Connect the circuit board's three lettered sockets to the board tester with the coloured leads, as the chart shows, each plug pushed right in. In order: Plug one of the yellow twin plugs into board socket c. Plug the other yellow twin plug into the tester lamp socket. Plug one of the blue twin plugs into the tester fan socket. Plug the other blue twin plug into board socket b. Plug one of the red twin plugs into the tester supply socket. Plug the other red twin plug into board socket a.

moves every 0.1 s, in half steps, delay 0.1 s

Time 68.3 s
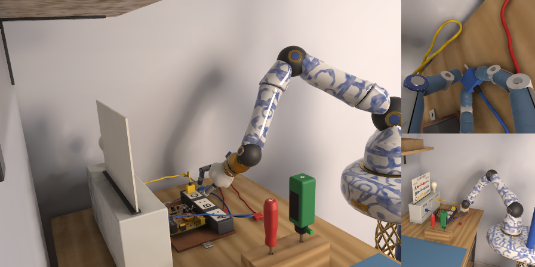C515 R496624532441562551547578459024t500483645i519509646m479509646e572519527

Ri485495493
R500498500t500502499i483495492m517496492
R500494500t500505497i479494489m521494489
R500488500t500510494i471490483m528490483
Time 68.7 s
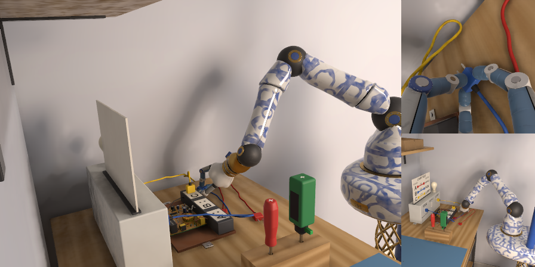C515 R496624532441562551547578459017t500491641i519504645m480505645e572519527

R500480500
R500474500t500507496
R500468500
R500462500m529492483
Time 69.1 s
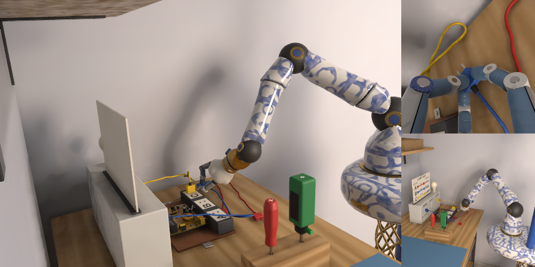C515 R496620532441562551547578459014t500493640i518503644m480504644e574515527

R500462500i472491482
R501472502
Ri471492482
hold
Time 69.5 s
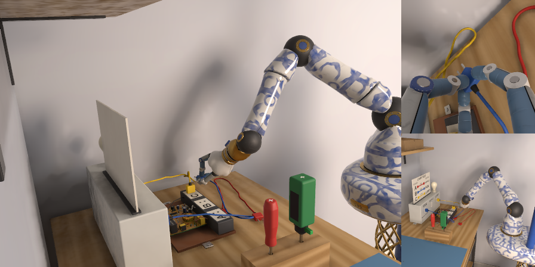C515 R496613532441562551547578459014t500493640i518503644m481504644e577511526

R500500500
Rm529493483
R505490504504498498500
R512476509508490493500
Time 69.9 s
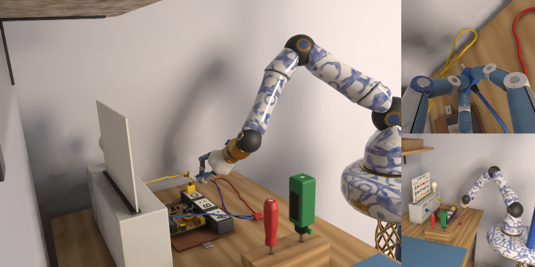C515 R496613532441562551547578459014t500493640i518503644m481504644e577511526

R520468516511484487500
R529468520515478482500t500506497
R534474520519474480500
R535478513521474479500
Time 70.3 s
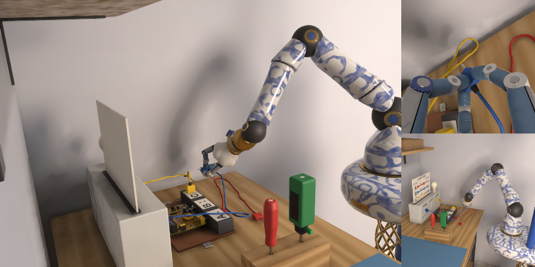C515 R502606536440563549561576477014t500493640i518503644m481504644e585503526

R532482505520474478500i470493482m530493483
R529486502520474478500
R527488499520474478500
R523488492518474479500m530494483
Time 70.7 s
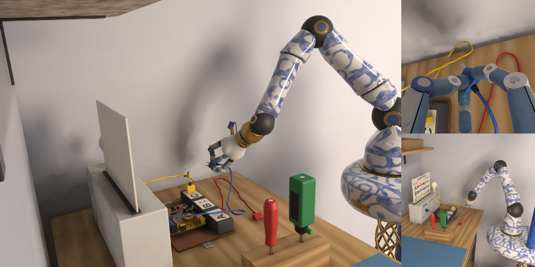C515 R508603536441565547575567501014t500493640i518503644m481504644e591497524

R519490489518474479500
R518492488520474478500
R515492482518474479500t500505497
R513492479518474479500
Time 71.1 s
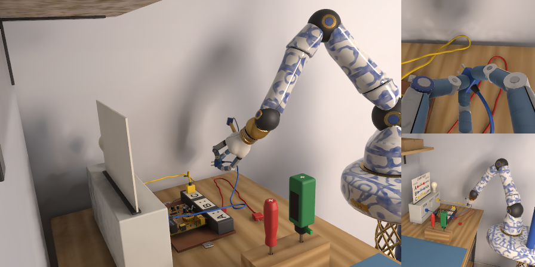C515 R512602534442568545581555522014t500493640i518503644m481504644e594494521

R512492477517474477500
R510494476519476476500
R507494476518476479500
R505494472517474477500i469493481
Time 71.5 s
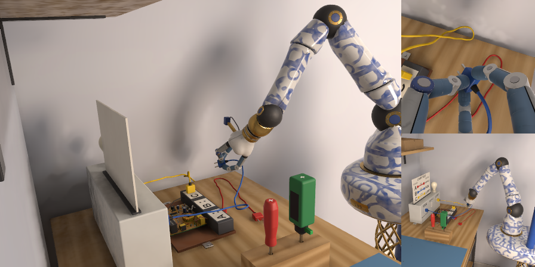C515 R514600529445571544582537544014t500493640i518503644m481504644e596492517

R504494470517474477500
R501494470517474477500
R500496468517474477500t500509495i470490482m529490483
R499496469517474477500e495502496
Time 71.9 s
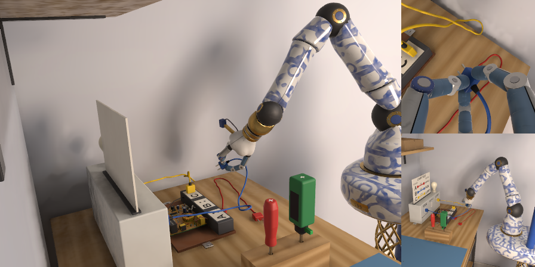C515 R515599523448574543576517562014t500493640i518503644m481504644e597491514

R498496467517472477500e494504497
R496496468517474477500t500509495m530490483e491506496
R492496465517474477500
R492498465517474477500t500510494m530490482
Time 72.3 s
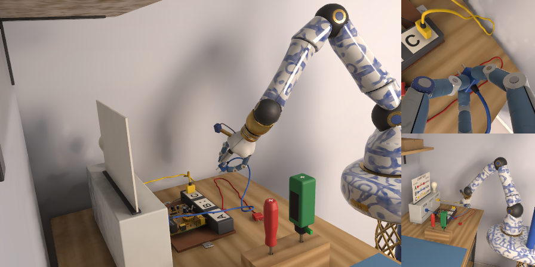C515 R514598515453577543562494578014t500494640i518503645m481504645e595492512

R491498466517474477500i469489481m531490482
R488496466517474477500
R487496464517474477500
R485498465517474477500
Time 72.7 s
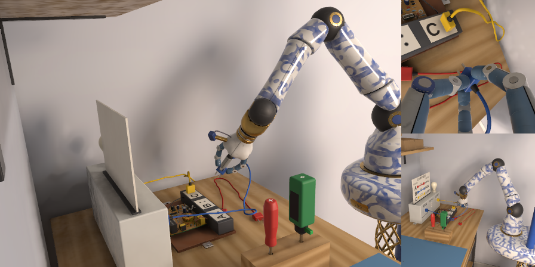C515 R512598508457579545543474586014t500494640i518503645m481504645e591494510

R483498466517474477500
R482498467517474477500
R480498468517474477500m531489481
R478500469517474477500
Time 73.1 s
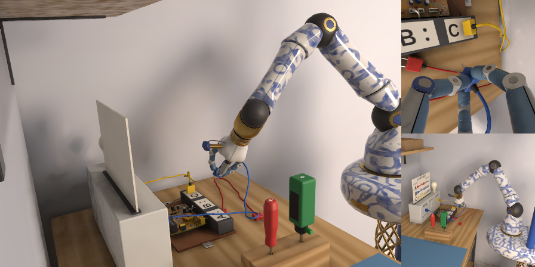C515 R509597501462580547523459588014t500494640i518503645m481504645e587497509

R476500470516474475500
R476502470516476475500m531490481
R474504473517476477500
R473506476519474476500
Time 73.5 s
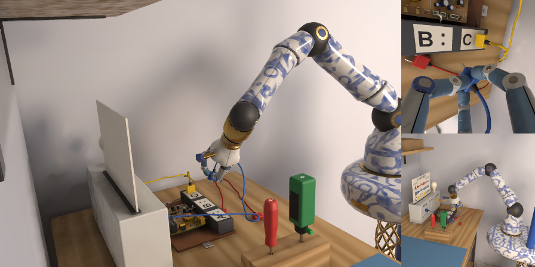C515 R503598494468580551496445584014t500494640i518503645m481504645e578505505

R470508478518474474500
R470514482516476475500
R473522488515480478500
R480528493512482484500
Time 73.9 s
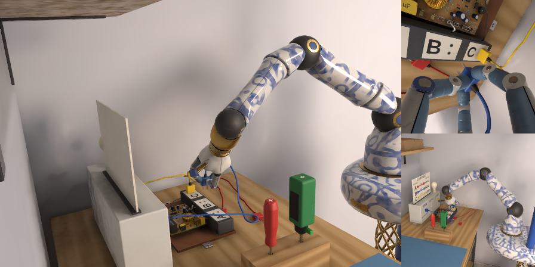C515 R497601491474579555471439574014t500494640i518503645m481503645e571515500

R487524498509488491500
hold
hold
hold
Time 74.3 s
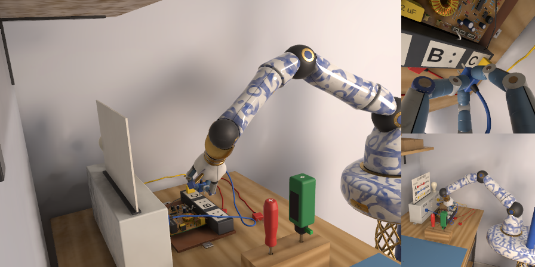C515 R495604490474578557465437570014t500494640i518503645m481503645e569518499

R500500500
hold
R501500497
R501504493499500498500
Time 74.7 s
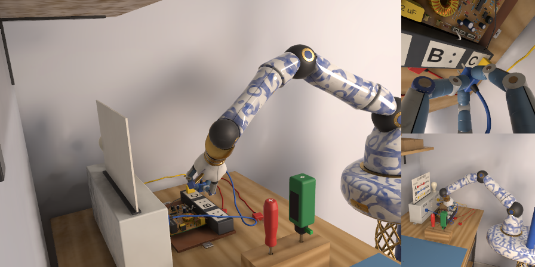C515 R495604490474578557465437570014t500494640i518503645m481503645e569518499

R499510489
R498512492499498498500
R499512494
R501512497
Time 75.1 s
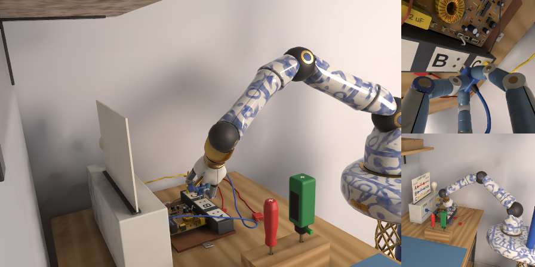C515 R495606489474579556464438570014t500494640i518503645m481503645e568519498

R499514498
R500516500
R500516500
hold
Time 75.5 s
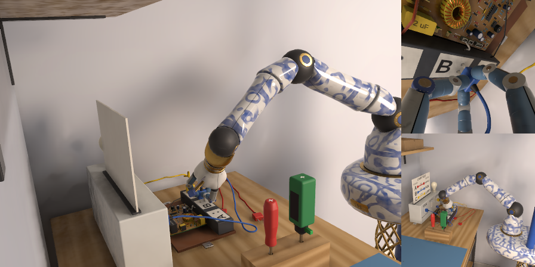C515 R495610488474579556464438570013t500494640i518503645m481504645e567521497

R500504500t500510494
hold
hold
R500508500
R500512500
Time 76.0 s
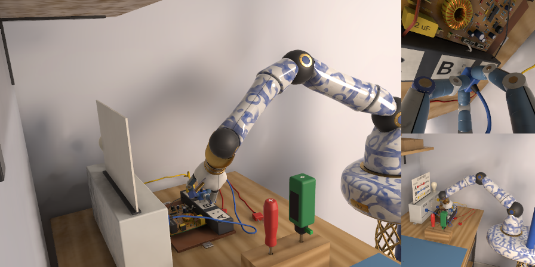C515 R495610488474578556464438570013t500495640i518503645m481504645e567522497

R498518501
R499520503
R497522504
R497522504
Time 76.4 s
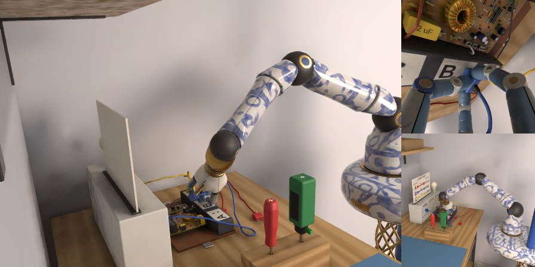C515 R495612488474578556464438570013t500495640i518504645m481505645e566523497

R497518504
Ri469488480
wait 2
Rt500506497i473488483m528488484
Rt500493502i486496493m515495493
Rt500479506i503505500m499505500
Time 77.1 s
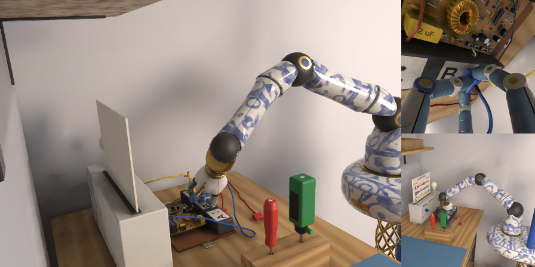C515 R495613488474578556464438570014t500495640i518505645m480505645e566523497

Rt500478506i509509501m493508501
Rt500481505i510510502m493509502
Rt500480506i507508501m494509501
Rt500478507i502504501m497505501
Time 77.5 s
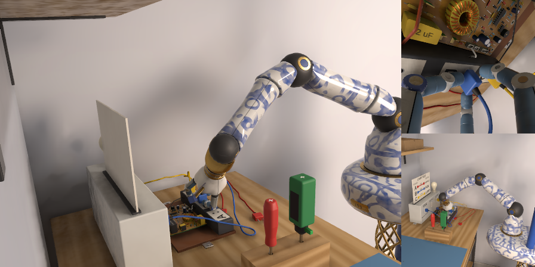C515 R495613489474579556464438570033t500485641i526513646m474513646e566523497

Rt500475507i499501500m499503500
R500508500t500473508
R502506499t500471508
R501504497t500469508
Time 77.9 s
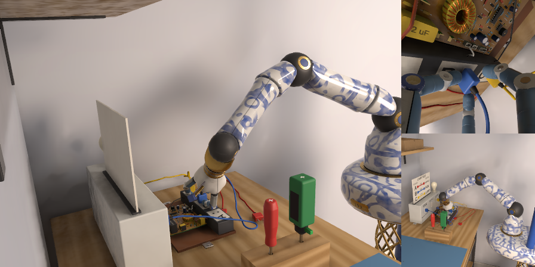C515 R495612489474579556464438570038t500481643i526515647m473517647e566523498

R503502496t500468507
R503498494t500467506m500499500
R505490493t500468505
R507478487t500470504m501499500
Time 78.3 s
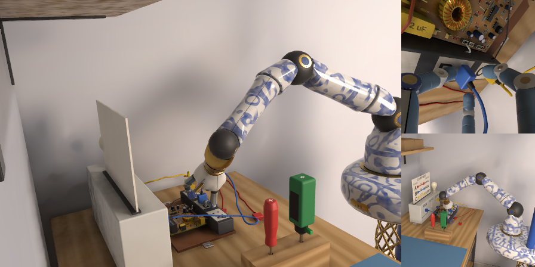C515 R495610489474578556464438570044t500472646i526515647m473516647e567522498

R511462478t500474503
R513452470t500483501m500499500
R516448466t500501500
R516450471493500504500t500498497i495497500m504497500
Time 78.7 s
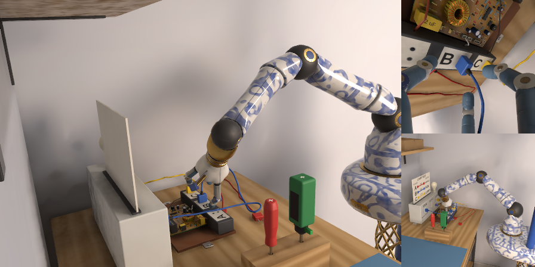C515 R497602484474579556464438570061t500445649i526515647m474515647e569518496

R514452481482500510500t500506498i491494500m510495500
R515456490474498514500t500508498i490494500m510495500
R516462496469498519500t500511499i495497500m505498500
R517470502466498521500t500512500i497498500m503498500
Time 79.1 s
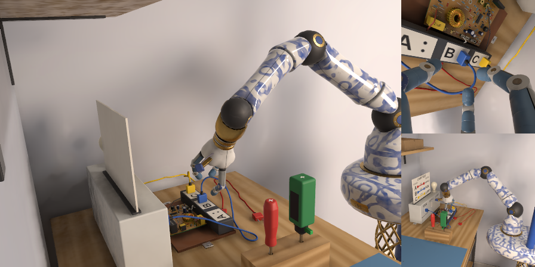C515 R500592480467583545468446577042t500454647i518510647m483510647e575509499

R516474507464498522500t500512500
R515478510462500523500t500512500e559450554
R517482511461500521500t500513500
R518484513461502520500t500512500
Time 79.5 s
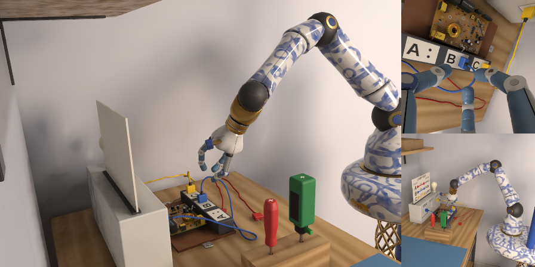C515 R503587480452585522475462589030t500468647i516509647m484509647e587497510

R518484515459502520500t500509500i499500500
R519486517458504519500t500504498i492496496m508496496
R521490521457506517500t500502500i499500500m500500499
R519494522459506513500t500503499i498499499m502499499
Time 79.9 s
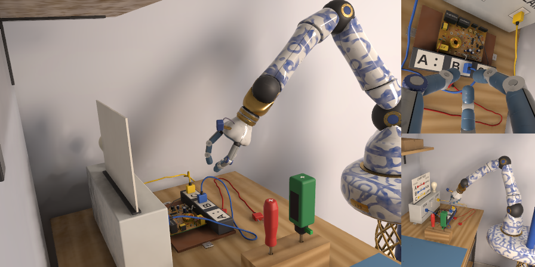C515 R507584483441581499481487597017t500479646i512507645m488507645e601489516

R518496520465506510500t500508498i493496497m506496497
R517502518467506507500t500501501i503501501m497501502e531484474
R521502521463506504500t500501500i501500500m500500501e526486468
R523502529456508504500t500498501i506503502m495503502
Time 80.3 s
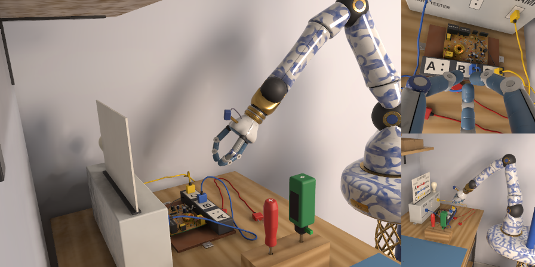C515 R511584486435574481486512598013t500483646i511506645m488506645e610484514

R526508538452508499500m497502501
R524516544449508494500t500499501
R522524545451506486500
R519528547453504480500
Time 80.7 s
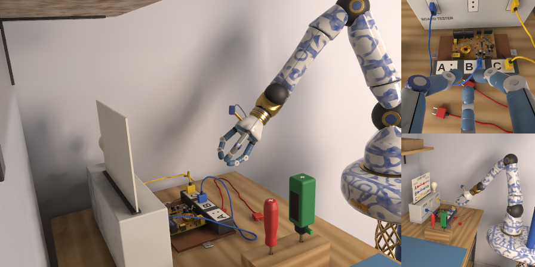C515 R517586495436565459494549587019t500482647i515509646m485509646e611485520

R513536545458498473500
R508542544463494470500
R502548540468490467500
R495552537474486466500
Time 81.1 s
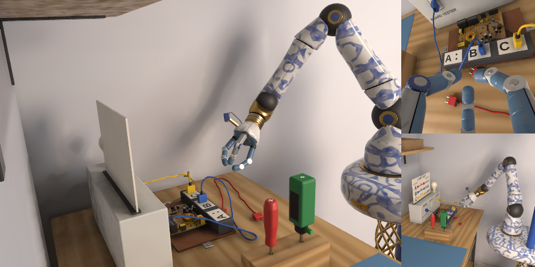C515 R519594503451562439505572570020t500482647i515509646m485509646e601493532

R485562531481484465500
R474574523488484466500
R472576511491486471500
R477566495494492481500
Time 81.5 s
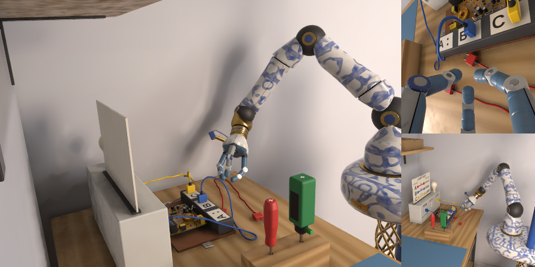C515 R516609508475564428516577562020t500482647i515509646m485509646e585509539

R485546490497498490500
R493520492
hold
R500498500
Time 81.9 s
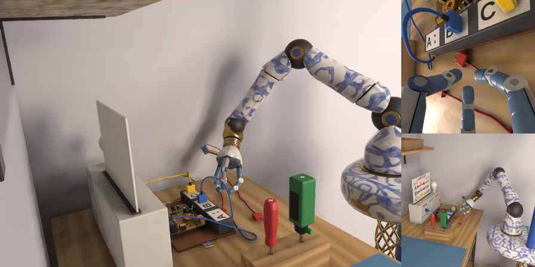C515 R514615507479564426518577561020t500482647i515509646m485509646e580515539

hold
R498504492t500501500m501500500
R492514477t500505498i495497498m506497497
R490522465502500499500t500503500i499500501m502499500
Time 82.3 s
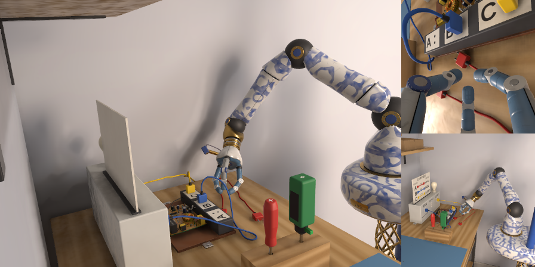C515 R513616505478564426518577561017t500483646i515508646m486508646e580515539

R489526463t500503499i497499499m503498499
R492524468t500507497i491495496m508495496
R495522478t500501500i499499500m500499500
R497520486t500503499i496497498m503498498
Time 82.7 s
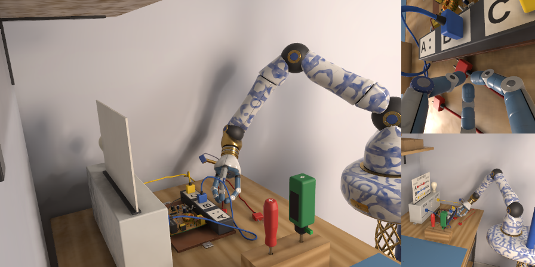C515 R511621498479565427519576562004t500489644i509505644m492505644e576518537

R498520492t500496502i504503503m495503503
R497516495
Ri504502502
hold
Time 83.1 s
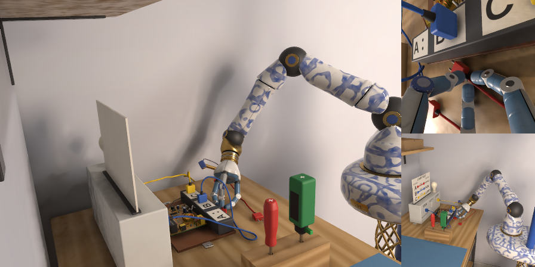C515 R511624497478565427519576562012t500485646i512506646m488506646e575521537

Rt500502501i499499501m501500501
R501502502t500504501i497498501m503499501
Rt500505500i496498500
Rt500506499i495498499m504498500
Rt500506500i495498500m505498500
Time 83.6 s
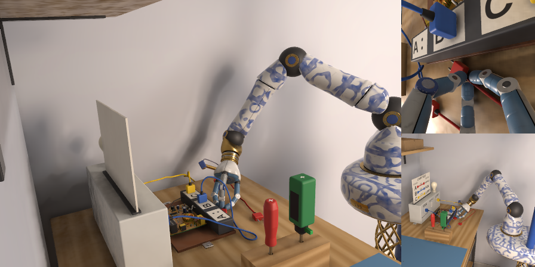C515 R511624497478565427519576562005t500490647i509505647m490505647e575521537

Rt500505500i495498500m505498500
Rt500506499i494498499m506498499
R500502500t500501499i493497499m507497499
Ri492496498m508497498
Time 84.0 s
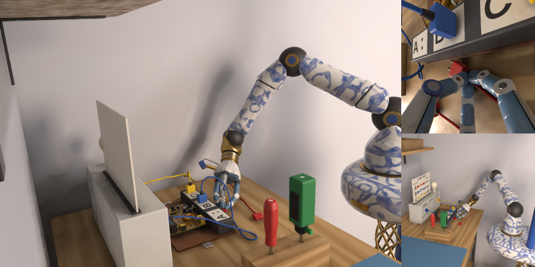C515 R511624497478565427518576562001t500493648i508503649m492503649e575521537

Rt500504498i495498497m505498497
R500502500t500511495i487495492m513495492
R506500506t500512494i486494491m514495491
R513498516t500511495i486494492m514494492
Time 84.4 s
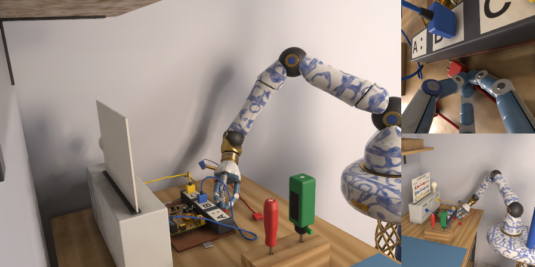C515 R511625498478565427518576562000t500494647i507503648m493502648e575521537

R521496521t500508496i489495494m511496494
R523496521m512495493
R524498523t500509495i487494492m513494492
R525500525t500510495i486493491m514493491
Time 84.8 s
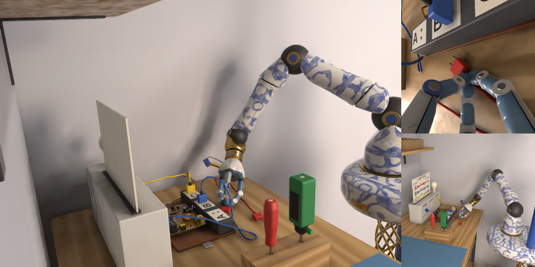C515 R515624501478565427518576562000t500495647i507503648m493503648e577519539

R525500525i485492491m515492491
R521500522t500510495
R512500514t500502497i493497494m507497494
R505500504t500488500i508505498m493505498
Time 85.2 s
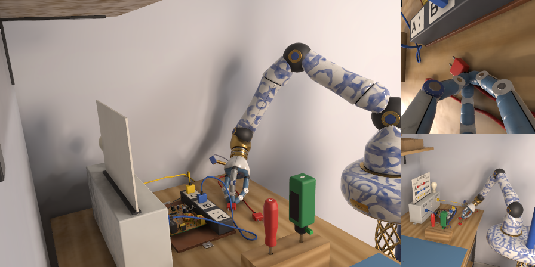C515 R520624506478565427519576562000t500495647i507503648m493503648e580518542

Rt500477501i518511499m483511499
Rt500481501i518512500m481512500
Rt500486499i515510500m484510500
R500502500i511509501m487509501
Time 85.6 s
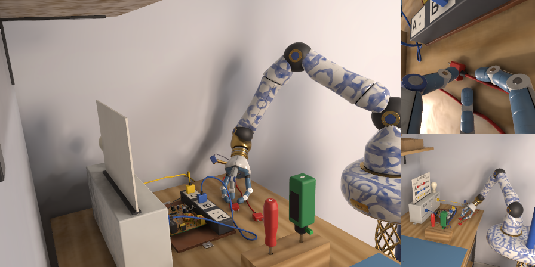C515 R520624506478565427518576562031t500475647i520510645m480510645e580517542

Rt500496500i510508501m489509501
Ri508508502m491509502
R500502500i507508502m492509503
Ri506508502m493509503
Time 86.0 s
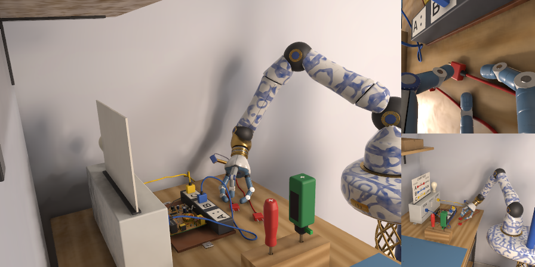C515 R520623506478565427518576562044t500470647i527513645m473513645e580517542

R500500500i506508502m494509503
R500498500i505508502m495509503
R501490502i504507502
R502484504i502506502m497508502
